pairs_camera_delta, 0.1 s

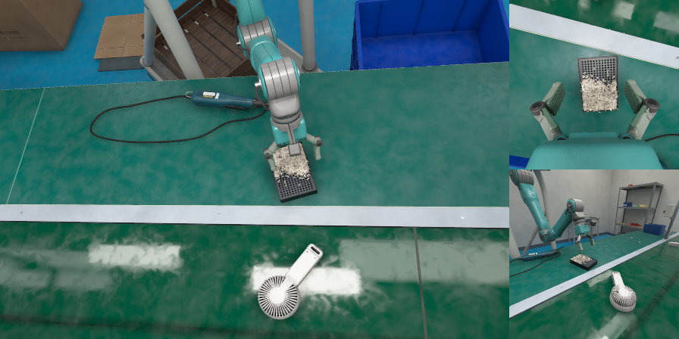R 98 -18 925, 21 70 68, -97 24 5, 96. Camera 955, -17 -40 -90

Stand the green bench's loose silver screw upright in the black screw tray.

done
